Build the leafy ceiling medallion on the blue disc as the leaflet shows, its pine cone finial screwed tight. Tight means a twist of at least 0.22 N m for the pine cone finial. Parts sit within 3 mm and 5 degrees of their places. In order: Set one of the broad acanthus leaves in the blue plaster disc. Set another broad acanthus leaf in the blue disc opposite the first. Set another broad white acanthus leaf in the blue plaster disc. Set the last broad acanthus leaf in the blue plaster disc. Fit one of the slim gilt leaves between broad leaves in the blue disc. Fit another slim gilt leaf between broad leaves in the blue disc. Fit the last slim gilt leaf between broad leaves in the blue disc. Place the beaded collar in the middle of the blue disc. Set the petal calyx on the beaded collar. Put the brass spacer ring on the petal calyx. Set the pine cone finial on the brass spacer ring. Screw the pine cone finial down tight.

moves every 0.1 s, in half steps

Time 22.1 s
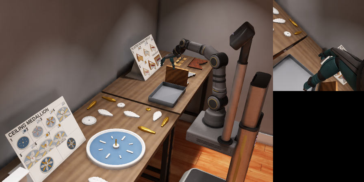C529 R566723743500600500414500551080t513490603i518589604m503590605e631676666

hold
R500496500
R500484502e500484500
R500468502e500468500
R500452502e500454500
R500440500e500450500
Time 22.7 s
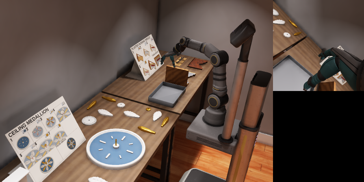C529 R566718743500600500414500551080t513490603i518589604m503590605e631672666

R500440500e500450500
R500446502e500450500
R500448502e500450500
R498450502e500450500
R500452500e500450500
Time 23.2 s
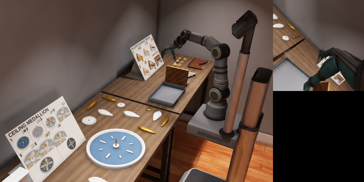C529 R566706743500600500414500551080t513490603i518589604m503590605e631661666

R500452500e500450500
R500450502e500450500
R500450502e500450500
R500460502e500450500
R500476500e500460500
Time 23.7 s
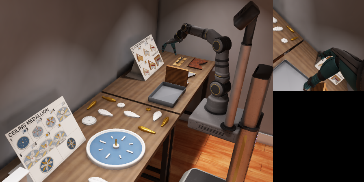C529 R566695743500600500414500551080t513490603i518589604m503590605e631650666

hold
hold
hold
hold
R500498502
B500503500
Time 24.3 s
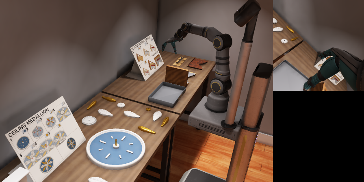C529 R566694743500600500414500551080t513490603i518589604m503590605e631647666

B501511501
B502522502
B502533503
B502543504
B503551505
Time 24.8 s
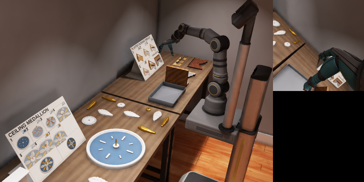C529 R558694732500600500413500550080t513490603i518589604m503590605e624647654

B504558506
B504563506
B504567506
B504568506
B504568506
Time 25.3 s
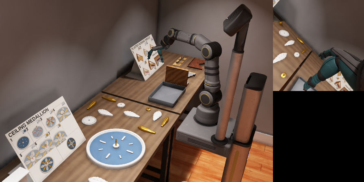C529 R538694701500600500412500548080t513490603i518589604m503590605e605647626

B504565506
B504561506
B504554505
B503546504
B502537503
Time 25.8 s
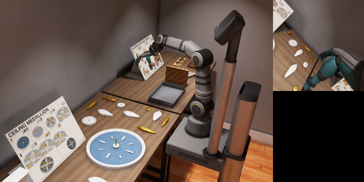C529 R519694673500600500411500546080t513490603i518589604m503590605e588647599

B502528503
B501517502
R499500504
hold
hold
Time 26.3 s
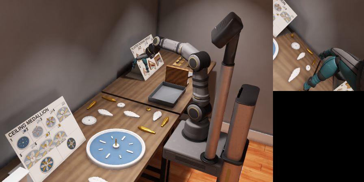C529 R515694666500600500411500546080t513490603i518589604m503590605e584647592

hold
hold
hold
hold
R497510504500506500500t500504501i500497501m500496500
R495524505500514500500i500495501m500495500
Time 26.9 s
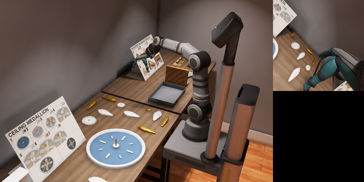C529 R515694666500600500411500547080t513490604i518589604m503589605e584647592

R490546511500524500500t500504501m500495500
R488564514500534500500t500506500i500495500m500495500
R485576516500540500500t500502500i500499500m500499500
R485580518500544500500t500510501i500495501m500497500
R485580518500544500500t500501500i500498500
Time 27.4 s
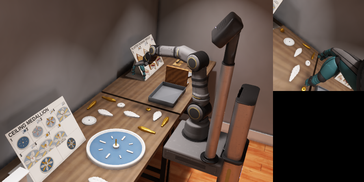C529 R512708669500600500426500567072t513497605i518582606m503583605e582647593

R485582518500544500500t500507501i500495501m500497500
R485580518500544500500t500498499i500501499m500499500
R485580518502544500500
R485580518502546500500
R485582518502546500500t500498500i500501500
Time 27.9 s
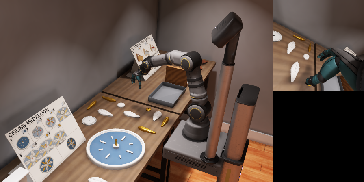C529 R509726673500600500452500588069t513499604i518581605m503581605e573650597

R483580517500546500500
R485580518500544500500
R485580518500544500500
R485580518502544500500
R485580516502546500500
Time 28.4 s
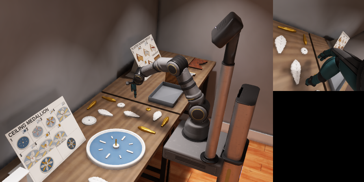C529 R506743676500600500484500599070t513498605i518581605m503581605e557658599

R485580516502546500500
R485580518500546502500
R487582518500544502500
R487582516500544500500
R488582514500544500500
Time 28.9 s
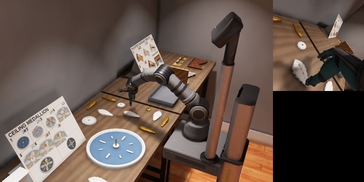C529 R503761680500600500518500598070t513498605i518581605m503581605e541673601

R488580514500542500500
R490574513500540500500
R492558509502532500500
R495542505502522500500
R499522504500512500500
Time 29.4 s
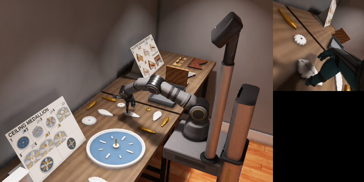C529 R500776682500600500544500590070t513498605i518581605m503581605e533689605

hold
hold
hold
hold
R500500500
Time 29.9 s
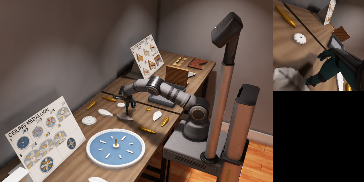C529 R501777683500600500546500589070t513498605i518581605m503581605e533690606

hold
hold
R489488492
R473478479502500502500
R446478459502502502500
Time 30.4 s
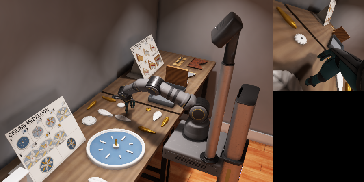C529 R499776681500600500546500589070t513498605i518581605m503581605e533690605

R430488444
R437508449500504500500
R457520465
R481520483
R493510495
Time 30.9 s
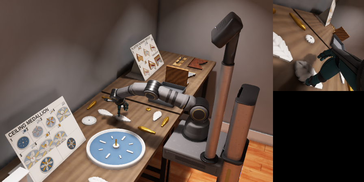C529 R487777672500600501548500588070t513498605i518581605m503581605e530695601

hold
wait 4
R502498502
hold
hold
R498494498498502500500
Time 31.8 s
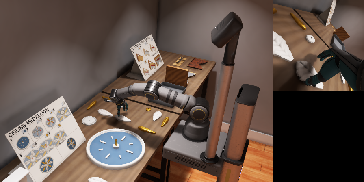C529 R487777672499600500548500588070t513498605i518581605m503581605e530695602

R495492495498504498500
R491498492
R489506490500504500500
hold
hold
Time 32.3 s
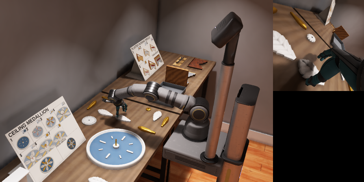C529 R486777671500600500550500586070t513498605i518581605m503581605e530697602

R500500500
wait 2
R500516500
R500534500
R500542500
R500540502
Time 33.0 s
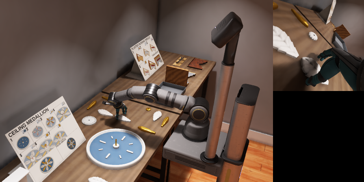C529 R485783671500600500550500586070t513498605i518581605m503581605e529700602

R502530500
R502522500500502500500
R502512500
R500508500
hold
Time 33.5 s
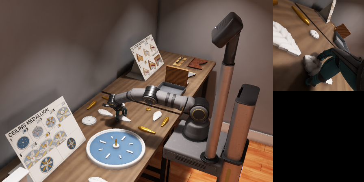C529 R485786671500600501551499586070t513498605i518581605m503581605e529703603

R500508500
Rm500499501
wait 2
R502504500t500505500i500495500m500494501
R502502500
R500500500
R500502500t500505500i500495500
Rt500505500i500495500m500495500
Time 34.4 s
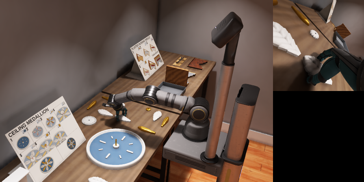C529 R485786671500600501551499586061t513503605i518575605m503578605e529703603

Rt500505500i500495500m500495500
Rt500505500i500495500
Ri500495500m500495500
Rt500499500i500495500m500495500
Rt500499500i500501500m500495500
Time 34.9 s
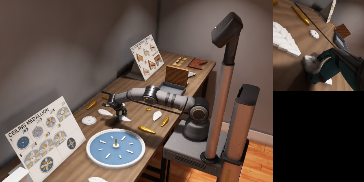C529 R486786671500600500551500586053t513506604i518570605m503573605e529703603

Ri500501500m500495500
Rm500495500
Rm500495500
Rm500495500
Rm500495500
R500500498498498500500t500505500i500497500m500499500
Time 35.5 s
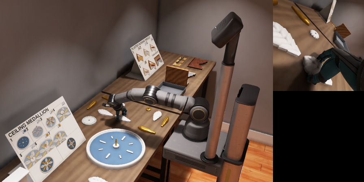C529 R485786671500600500551500586052t513505604i518570605m503568605e529703603

R502488490498494500500t500513500i500493500m500498500
R504474476500488500500t501520498i500488499m500496499
R506452450500476500500m500494499
R509440422500466500500t501518497i499487498m500492498
R510434402500458500500t501518498
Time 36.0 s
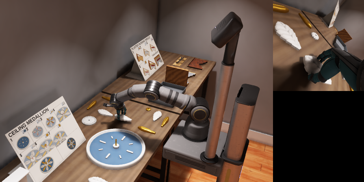C529 R486778661500600500537500593048t513508604i518568605m503569605e530691595

R509436394500456500500
R506440390498454500500
R504442389498454498500
R500446389498454498500
R496448388500454498500
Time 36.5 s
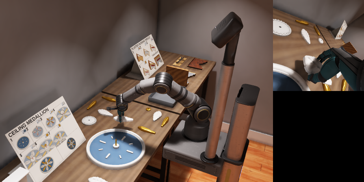C529 R487765637500600500502500600048t513508605i517568605m503568605e540671578

R492450387500454500500
R490454387500454500500
R486458386498454500500
R482462386498456500500
R476468385498454500500
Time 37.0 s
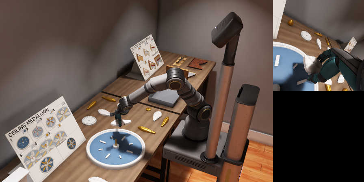C529 R483755611500600500468500595048t513508605i517568605m503568605e552661569

R472476384500454500500
R468486383500454500500
R466496383500454500500
R464512387498454500500
R463530391498454500500
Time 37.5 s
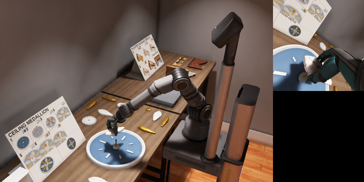C529 R476754586500600500437500578048t513508605i517568605m503568605e557659564

R463556405498454500500
R466576420500454500500
R475592441500456500500
R484596463500460500500
R493584483498468500500
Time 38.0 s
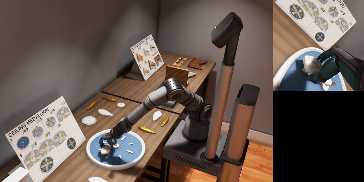C529 R470772570500600501415500553048t513508605i517568605m503568605e550668556

R497564493498476500500
R500538500498486502500
hold
R502504502500498500500t500519498m501493499
hold
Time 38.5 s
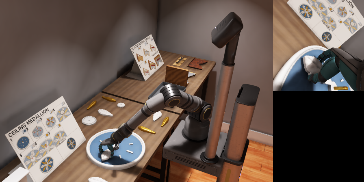C529 R470779570500600500411500546048t513508604i517568605m503568605e547674553

hold
R500502502
R502504500
R502510500
R502514502500500502500
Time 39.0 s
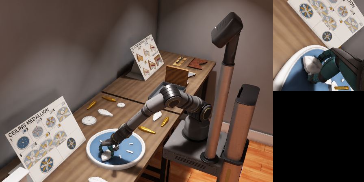C529 R470780570500600500411500546048t512508604i517568605m504568605e547675552

R499516504
R500512502
R502508502
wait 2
Rt501515498i500492499m500495499
R500498502t500505500i500497500m500498500
Rt500499500i500501500m500501500
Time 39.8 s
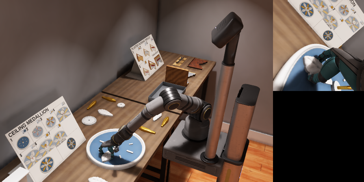C529 R470782570500600500411500546049t512506604i518568605m503568605e546677550

R500494502t500499500i500501500
R500478502t500499500i500502500m500502500
R500462502500498500500t500498500i500502500m500503500
R502458502500486500500t500495500i500507500m500507500
R502466500500470500500t500498500i500504500m500504500
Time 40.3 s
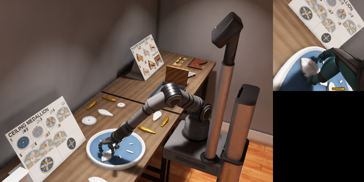C529 R470776570500600500409499542058t512502604i518573605m503574605e548673553

R502476500500460500500t500497500i500506500m500505500
R500482498500454500500t500499500i500503500
R503484496500454500500
R503484496500454500500e498480538
R505486495498454500500e498482538
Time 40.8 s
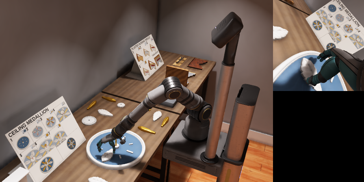C529 R470773569499600501400499509063t512501604i518577605m503577605e549668559

R506488491498452498500e496486536
R506490489498452498500e495490532
R508494489500452500500e494494527
R508496487500454500500e493498521
R508498487500454500500
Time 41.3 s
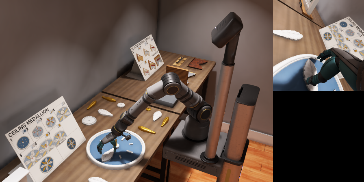C529 R472771566500600501404500473063t512501604i518577605m503577605e548666566

R506500487500454500500
R508502487498452500500
R508504487498452500500
R508502487498454500500
R508502487500454500500
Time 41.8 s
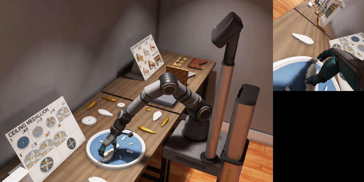C529 R473772563500600500419500441063t512501604i518577605m503577605e545667568

R508502487500454500500
R506502487500454500500
R506502487500452500500
R508502487500452500500
R508502487500454500500
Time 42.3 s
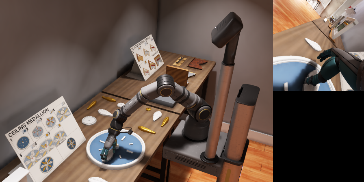C529 R475772559499600500446500416063t512501604i518577605m503577605e542671570

R508502487500454498500
R506500489500458500500
R506498491498466500500
R505496495498476500500
hold
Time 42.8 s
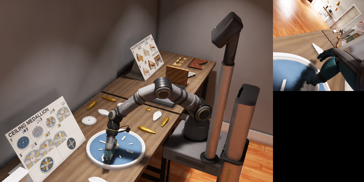C529 R476772557500600500470500405063t512501604i518577605m503577605e539674570

R502498500500494500500
hold
hold
B500501500
B500509500
